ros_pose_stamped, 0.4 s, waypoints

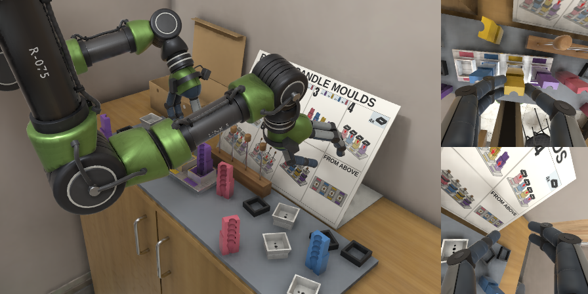R 579 -404 188, 68 -41 -62, 29 -62 73, 46, tips 0 -32 146, 12 31 147, -12 31 147. L 533 -50 138, 0 0 -100, -8 -100 0, 26, tips 0 22 145, 12 -21 146, -12 -21 146. Base. Camera -136 -716 678, 65 54 -54, 65 -76 3
right_pose: {position: {x: 0.5794, y: -0.4040, z: 0.1877}, orientation: {x: 0.853, y: 0.282, z: 0.286, w: 0.332}}
right_gripper: {position: 0.0461}
right_thumb: {thumb_x: 0.0000, thumb_y: -0.0324, thumb_z: 0.1459}
right_index: {index_x: 0.0115, index_y: 0.0305, index_z: 0.1467}
right_middle: {middle_x: -0.0115, middle_y: 0.0312, middle_z: 0.1468}
left_pose: {position: {x: 0.5333, y: -0.0505, z: 0.1383}, orientation: {x: -0.999, y: 0.042, z: 0.001, w: 0.001}}
left_gripper: {position: 0.0262}
left_thumb: {thumb_x: 0.0000, thumb_y: 0.0222, thumb_z: 0.1449}
left_index: {index_x: 0.0115, index_y: -0.0211, index_z: 0.1463}
left_middle: {middle_x: -0.0115, middle_y: -0.0212, middle_z: 0.1462}
base: {forward: 0.0000, left: 0.0000, turn_left: 0.000}

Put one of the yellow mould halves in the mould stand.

right_pose: {position: {x: 0.5795, y: -0.4038, z: 0.1878}, orientation: {x: 0.853, y: 0.282, z: 0.286, w: 0.332}}
right_gripper: {position: 0.0458}
right_index: {index_x: 0.0115, index_y: 0.0306, index_z: 0.1467}
right_middle: {middle_x: -0.0115, middle_y: 0.0312, middle_z: 0.1467}
left_pose: {position: {x: 0.5341, y: -0.0504, z: 0.1355}, orientation: {x: -0.999, y: 0.038, z: -0.008, w: 0.004}}
left_gripper: {position: 0.0113}
left_thumb: {thumb_x: 0.0000, thumb_y: 0.0124, thumb_z: 0.1419}
left_index: {index_x: 0.0115, index_y: -0.0132, index_z: 0.1434}
left_middle: {middle_x: -0.0115, middle_y: -0.0133, middle_z: 0.1443}
